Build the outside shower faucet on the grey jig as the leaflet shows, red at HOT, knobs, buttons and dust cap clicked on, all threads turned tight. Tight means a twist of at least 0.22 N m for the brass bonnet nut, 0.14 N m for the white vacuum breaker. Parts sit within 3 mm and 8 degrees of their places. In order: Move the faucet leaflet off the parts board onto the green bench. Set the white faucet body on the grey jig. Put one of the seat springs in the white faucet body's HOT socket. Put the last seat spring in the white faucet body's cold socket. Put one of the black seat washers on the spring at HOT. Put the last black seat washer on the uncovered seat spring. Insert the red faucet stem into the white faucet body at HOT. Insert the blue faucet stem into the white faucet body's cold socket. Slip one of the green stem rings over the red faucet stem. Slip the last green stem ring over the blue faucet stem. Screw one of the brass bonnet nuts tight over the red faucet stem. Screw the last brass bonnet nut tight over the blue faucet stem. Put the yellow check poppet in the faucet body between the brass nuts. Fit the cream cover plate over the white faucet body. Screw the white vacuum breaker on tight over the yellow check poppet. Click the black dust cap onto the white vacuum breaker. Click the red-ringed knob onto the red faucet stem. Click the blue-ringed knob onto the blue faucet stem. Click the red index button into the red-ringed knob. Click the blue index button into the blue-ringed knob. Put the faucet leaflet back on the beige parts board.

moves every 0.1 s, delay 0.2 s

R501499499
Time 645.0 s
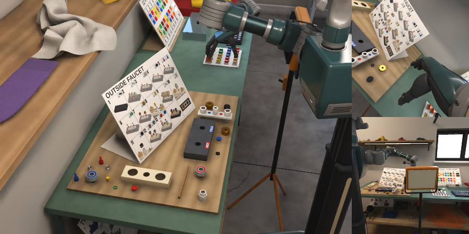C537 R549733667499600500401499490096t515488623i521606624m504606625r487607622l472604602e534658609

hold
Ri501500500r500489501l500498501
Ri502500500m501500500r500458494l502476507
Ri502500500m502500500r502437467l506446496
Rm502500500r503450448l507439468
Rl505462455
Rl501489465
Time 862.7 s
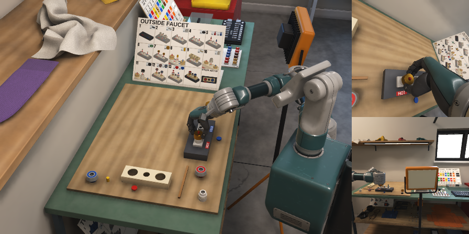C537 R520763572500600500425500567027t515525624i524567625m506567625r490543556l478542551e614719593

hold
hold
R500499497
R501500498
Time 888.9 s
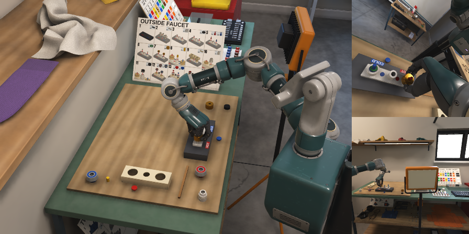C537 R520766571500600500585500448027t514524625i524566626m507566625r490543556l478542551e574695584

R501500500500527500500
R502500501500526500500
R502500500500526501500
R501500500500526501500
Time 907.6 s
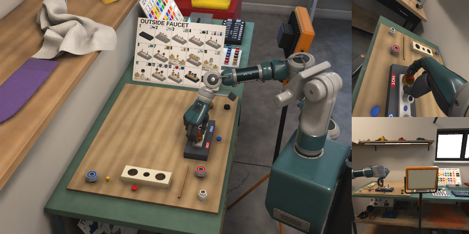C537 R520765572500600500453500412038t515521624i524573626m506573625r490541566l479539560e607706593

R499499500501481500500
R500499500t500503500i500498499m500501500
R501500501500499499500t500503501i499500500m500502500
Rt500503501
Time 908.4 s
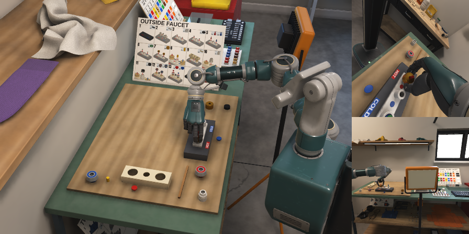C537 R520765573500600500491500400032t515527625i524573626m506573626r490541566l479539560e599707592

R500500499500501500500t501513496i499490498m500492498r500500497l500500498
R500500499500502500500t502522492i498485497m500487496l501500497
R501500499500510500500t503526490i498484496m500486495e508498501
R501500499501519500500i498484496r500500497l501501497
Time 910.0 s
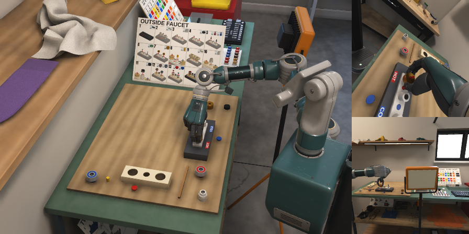C537 R520766573501600500462500407027t515529624i525570625m506572625r490542556l478542551e607707593

R500500499500520501500
R500499499500514501500
hold
Rt511526490r500501500
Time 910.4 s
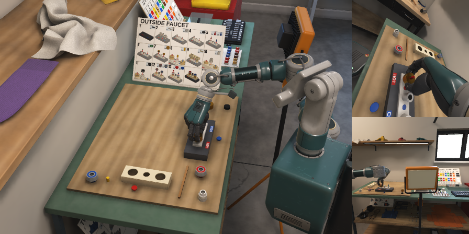C537 R521765573500600500442500418026t511530624i525569625m506573625r490542556l478542551e613707593

hold
hold
R499500499500506500500
R500500499500511500500t512526490i496487497
R500499498500514500500
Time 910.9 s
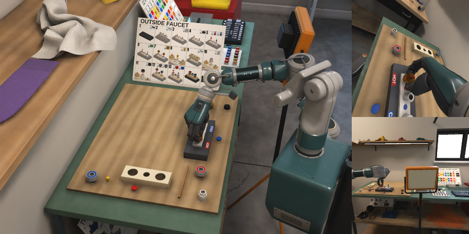C537 R521765573500600500441500419026t511530624i526569625m506572625r490543556l478542551e613707593

R500499498501513500500
R499500499501509500500t514526490
hold
hold
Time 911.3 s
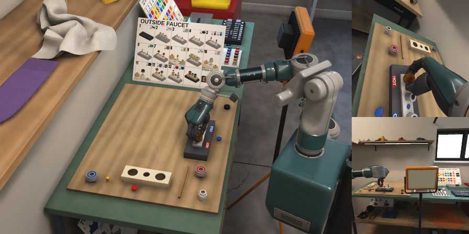C537 R521765572500600500429500430026t511529624i525569625m506572625r490543556l478542551e617706592

hold
R500500499500500500500t515527489
hold
hold
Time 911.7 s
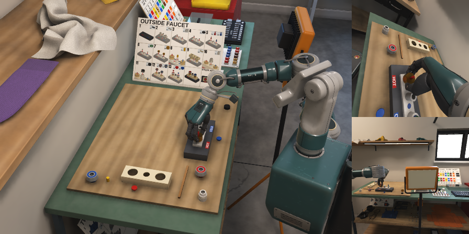C537 R521765572500600500428500430026t512529624i525569625m506572625r490543556l478542551e617706592

hold
Rt509517495i497492498m500491498
R500499499501503500500t502503500i499499500m500498500
Rt500499500i500501500m500501500
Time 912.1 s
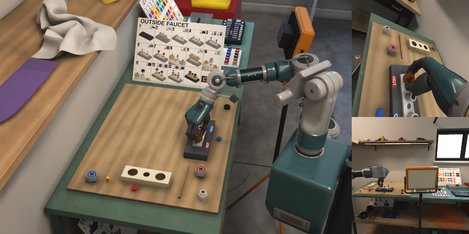C537 R521766572500600500429500429027t513529624i525569625m506572625r490543556l478542551e617706592

Rt500499500i500501500m500501500
R500500499t500499500i500501500m500502500
Rt501498500i500502500m500502500
Rt501497500i500503500m500503500
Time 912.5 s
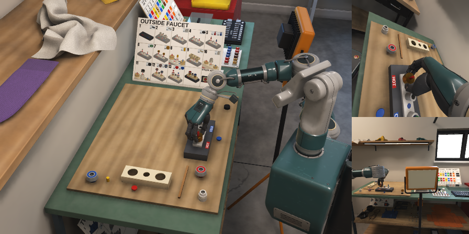C537 R521765573500600500427501431032t512526624i526573626m506575625r490543556l478542551e617706592

Rm500501500
Rm500499500
Rt501496500i499499500m500497500r500498503l500499501
Rm500497500r500498506l501498505
Rt501497500i499498500r500499504l500498504
R500496499t501499500i499499500r500500503l500499503
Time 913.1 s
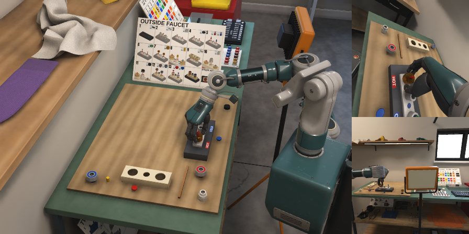C537 R521766573500600500427501431037t514522624i525574626m506574625r490541559l478541552e617706592

R500489499r500500502l500500502
R500482499
R501478498r500500502l501500502
R501481498r500500502
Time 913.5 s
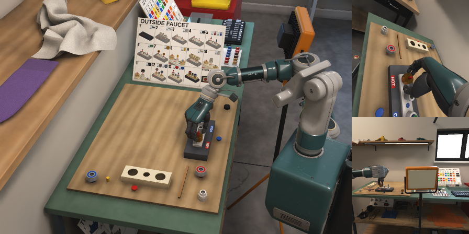C537 R521762573500600501427501431038t514521624i524573626m506573625r490541562l478540556e617705592

R500489498r500500502l500500502
Rr500500502l500500502
hold
hold
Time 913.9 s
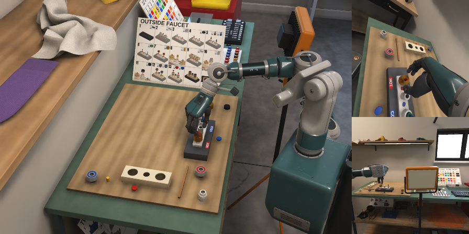C537 R521757573500600500427501431037t515521624i524573626m506573625r490541565l478539558e618704592

hold
hold
hold
R500499498
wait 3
R503494505t500496500i500504500m500504500
R505489513
R509489526500501500500
R512493536
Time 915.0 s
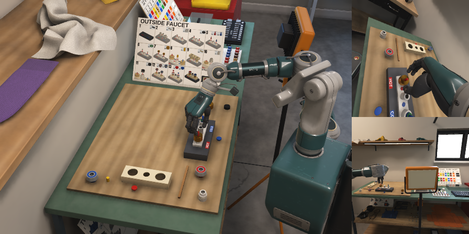C537 R521756574500600501427501431041t514519624i524575626m506575625r490541566l479539559e619704592

R515497546500504500500
R516499551500507500500
R517499553500509500500
R517499553500510500500
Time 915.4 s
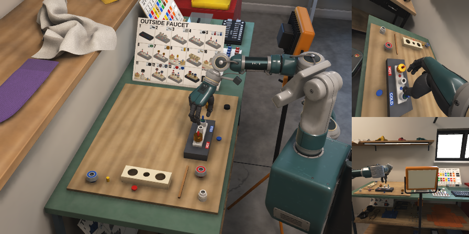C537 R526753590500600500425500434045t514517624i524577626m506577626r490541566l479539559e622705592

R517499553501512500500e504500499
R517500553501513500500e500498500
R517499553501513500500
R517500552500512500500
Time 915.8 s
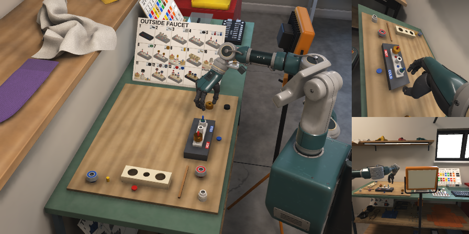C537 R532753612500600500416500446045t514517624i524577626m506577626r490541566l479539559e624706591

R515504550501511500500
R513509545501510499500
R508518535501508499500
R503526524501507500500
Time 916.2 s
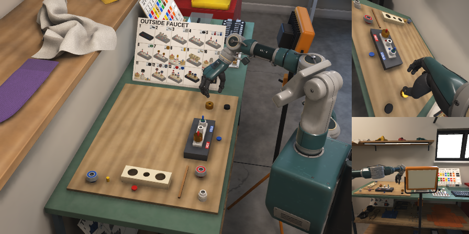C537 R538754634499600500408499461045t514517624i524577626m506577626r490541566l479539559e620707592

R498529512501505500500
R496527503501503500500
R495521498
R496516497
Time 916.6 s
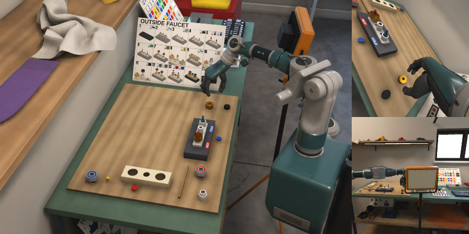C537 R539765643500600500405500469045t514517624i524577626m506577626r490541566l479539559e615710593

R498508497
hold
R501499498
hold
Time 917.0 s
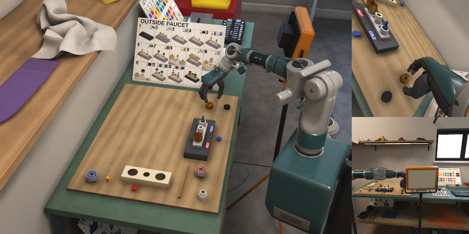C537 R537771643500600500405500470045t514517624i524577626m506577626r490541566l479539559e614712593

hold
hold
R496505498
R492511498
R491514498
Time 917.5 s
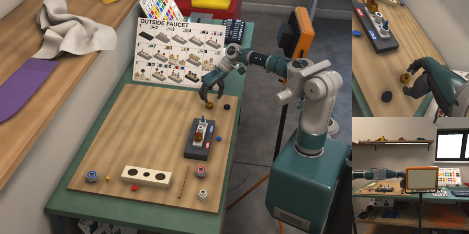C537 R537771643500600500405500470045t514517624i524577626m506577626r490541566l479539559e614712593

R494514498t501504500i500497500m500497500
R497511498t501506500i500494500m500495500
R499509498m500495500
R500504498t500504500i500494500m500495500
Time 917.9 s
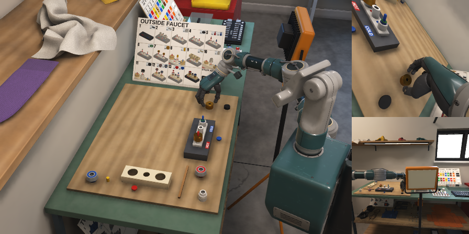C537 R534777643500600500405500470039t515520624i524574626m506574626r490541566l479539559e610715593

Rt500498500i500494500m500495500
Ri500494500m500495500
Ri500499500m500495500
Rm500495500
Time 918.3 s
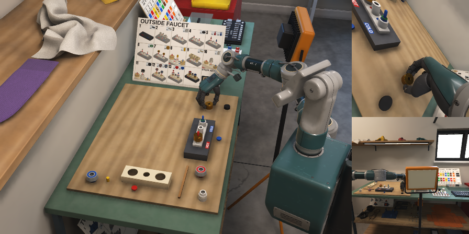C537 R534779643500600500405500470032t515520624i524567626m506568626r490541566l479539559e610715593

Rm500494500
Rt500503499i500497499m500499499
Rt500508499i499494499m500498498r500500499l500500499
Rt500509499r500500497l501500497
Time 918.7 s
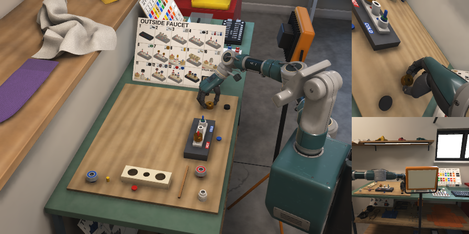C537 R534779643500600500405500470032t515519624i524567626m506564626r490541566l479539559e610715593

Rm500497499
Rt501509499i499495499r500500497
Rt501510498m500496498r500500497l500500498
Rl500500498
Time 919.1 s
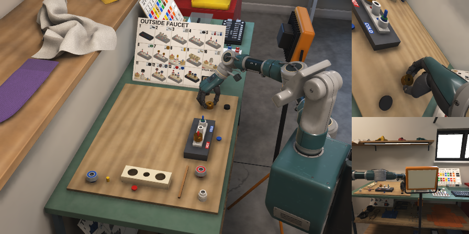C537 R534779643500600500405500470029t515521624i524566626m506565625r490541563l479539556e610715593

R500494498500498500500r500500497l500501498
R500484498500495500500m500496499l500501498
R500473498500490500500i499494498r500501497l500501498
R500465496500485500500
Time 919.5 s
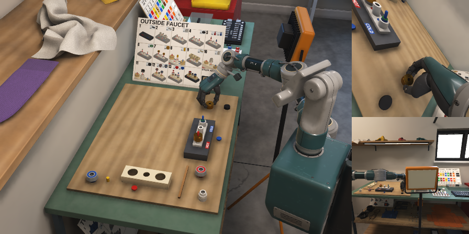C537 R534777643500600500406500467029t515521624i524566626m506565625r491541559l479540554e609715593

R499463493500481500500
R498464489500480500500t501512498i499493498m500495498r499501498l500501499
R497469484499480499500t501513498m500494498
R497475479499480499500t501514497r499501499l500501499
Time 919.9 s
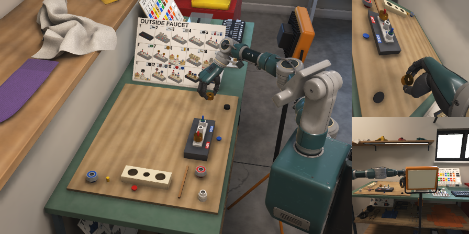C537 R533763641499600500416499445029t515521624i524565625m506564625r490542557l478541552e602710593

R495481474500480499500i499492498
R495487472500480500500t501511498i499493499m500495499e492491499
R495491470500480500500t501509499i499494499m500496499e493492500
R494495469499480500500e495497498
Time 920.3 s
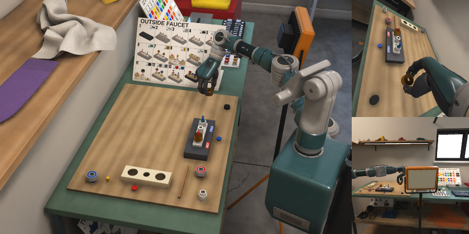C537 R532755633500600501435500424028t515522624i524566626m506564625r490542556l478542551e599706592

R494498469499480500500
R494499469499480499500
R494499469500480499500
R494499468500480500500
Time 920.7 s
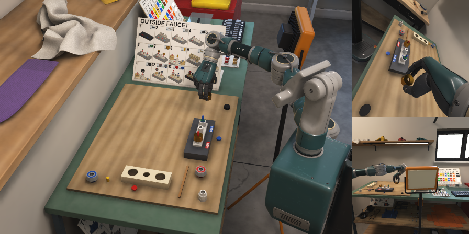C537 R529754621500600500458500409029t515521625i524565626m506564625r490542556l478542551e598705592

R494499466499481500500
R493499465499481500500
R493499466500482500500
R493499469500485500500
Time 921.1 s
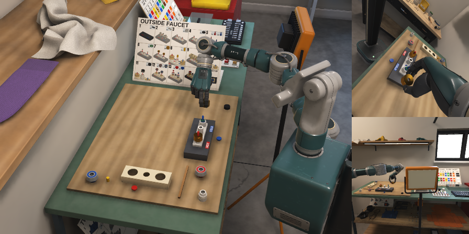C537 R527754608500600500485500401029t515521625i524565626m506564625r490542556l478542551e596705592

R495499473500488500500
R496499478499491500500
R498499485499495500500
R499499492
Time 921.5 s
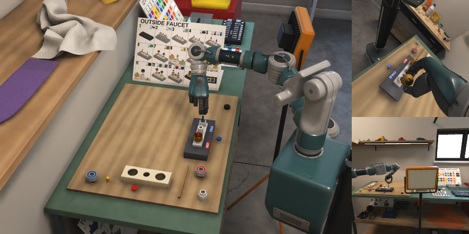C537 R524754597500600500503500400029t515521625i524565626m506564625r490542556l478542551e595704591

hold
hold
hold
hold
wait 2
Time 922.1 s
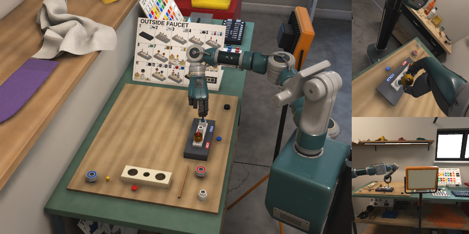C537 R524754596500600500504500400029t515521625i524565626m506564625r490542556l478542551e595704591

R501500499t502514497i499493497m500495498
R502501499t502515497i499492498
R503503499t502517496i499490497m500492497
R502504499m500492498
R501504499
R501504498
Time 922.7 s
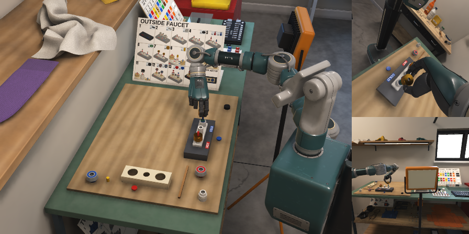C537 R525755596500600500504500400028t515522624i524565625m506564625r490542556l478542551e595705592

R501504498
R501504498
R500504498
R500504498
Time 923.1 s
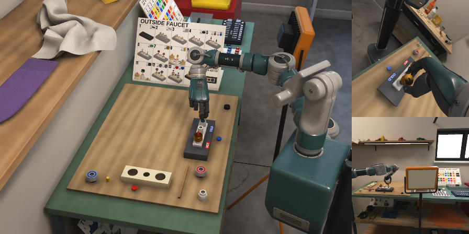C537 R525757596500600500504500400028t515522624i524565625m507564626r490542556l478542551e595706592

R500504498
R501504499
R501504499
R501504498
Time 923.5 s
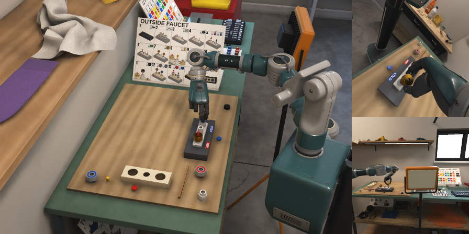C537 R525759596500600500504500400028t515522624i524565625m507564626r490542556l478542551e595706592

R500503498
R500502498
hold
R501500498
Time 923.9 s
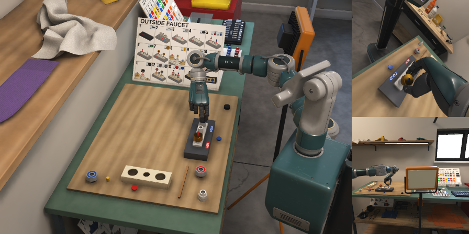C537 R525761596500600500504500400028t515522624i524565625m507564626r490542556l478542551e595707592

R501500498
hold
R501500499
R501500499
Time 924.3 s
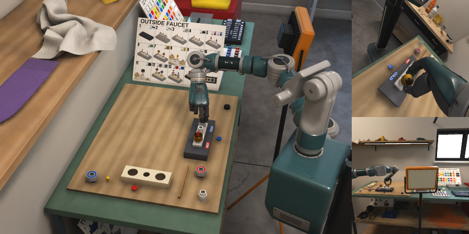C537 R525761596500600500504500400028t515522624i524565625m507564626r490542556l478542551e595707592

R500500499
hold
R500501498
R501503498
R501504498
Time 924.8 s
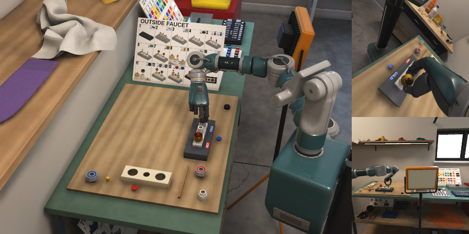C537 R525762596500600500504500400028t515522624i524565625m507564626r490542556l478542551e595707592

R501504498t503517497m499492497
R500504498
R500505499
R501505499
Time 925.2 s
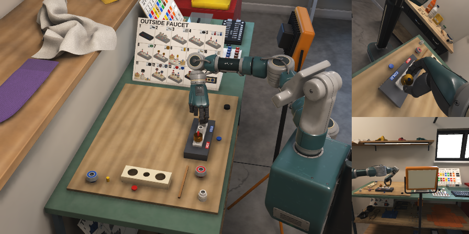C537 R525763596500600500504500400028t516522625i524565625m506564626r490542556l478542551e595708592

R501505498
R501499498t502520495i498489497
Rt502521495
hold
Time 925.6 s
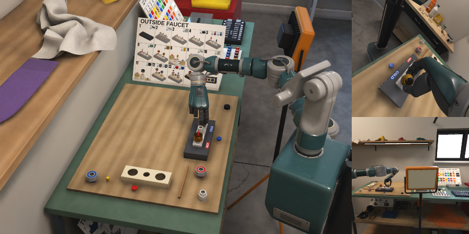C537 R525764596500600500504500400027t516521625i524564625m506563625r490542556l478542551e595708592

Rm500492497
Rt501520495
hold
R500499498500502500500t501516497i499491498m500494498r500501499
R500500499501510500500
R500500499501522500500t501515497m500495498
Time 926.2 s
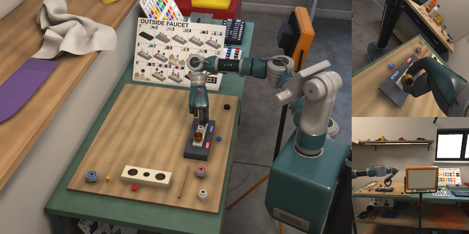C537 R525764596500600500504500400027t516522625i524565625m506563626r490543556l478542551e595708592

R500501499501537501500
R500501500501547501500t502517496i498491497m500494497
R501501500501553501500t503519495i498490497m500493497
R500501500501554501500t504520495m500492497
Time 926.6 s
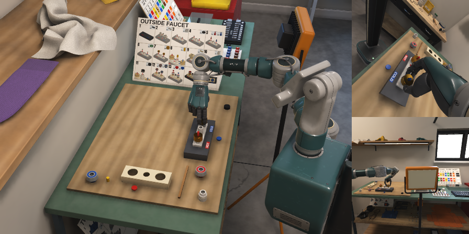C537 R525764596500600500468500405027t514521625i525564626m506563626r490543556l478542551e607709593

R501501500501553501500
R501501500501550501500e536497494
R501501500501543501500t504519495
R501501499500534501500t503513497i498492498m500494498
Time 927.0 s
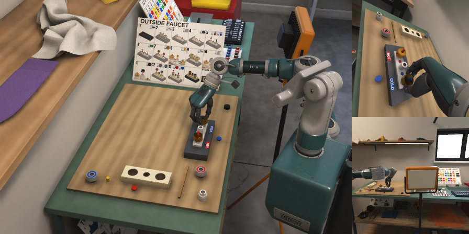C537 R524764597500600500413500451027t514522624i525564626m506564626r490543556l478542551e625708591

R501501499500521501500t501504499i499498499m500498499
Rt500499500i500501500m500501500
R501501498501497499500t500499500i500502500m500502500
R501501498501486499500t500498500i500502500m500502500
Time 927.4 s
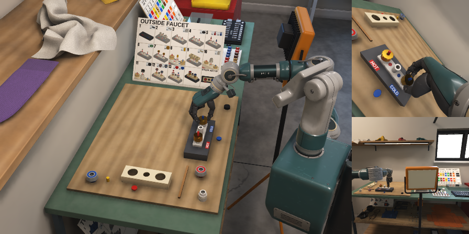C537 R525764597499600500401499489029t514521624i525565626m506564626r490543556l478542551e630708590

R501500498500472499500t500498500i500502500m500502500
R500499498499460500500t500496500i500506500m500507500r500499502l500499501
R500499497499451500500t501499500i499506499m500508499r500498504l501498503
R500499497500446500500t501501500m500505499r500497505l501498506
